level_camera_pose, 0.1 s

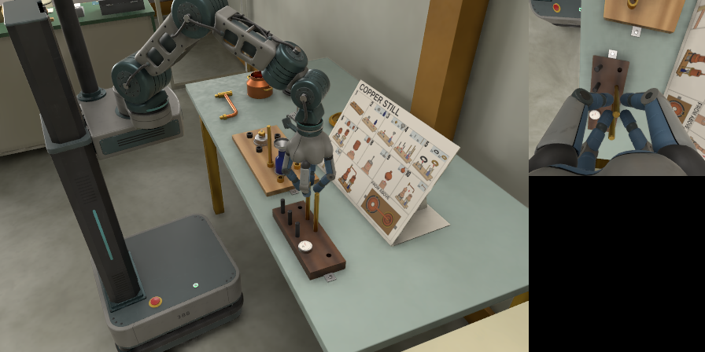R 81 675 853, 0 100 0, 97 0 -25, 23, tips 0 -21 158, 21 0 158, 0 21 158, -21 0 158. Base. Camera 1534, -3 60 80, 100 4 0
R520669463500600500597500475023t500500500i500500500m500500500r500500500 B500500500

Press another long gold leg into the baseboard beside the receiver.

R520669463500600500597500475013t500506500i495500500m500494500r505500500
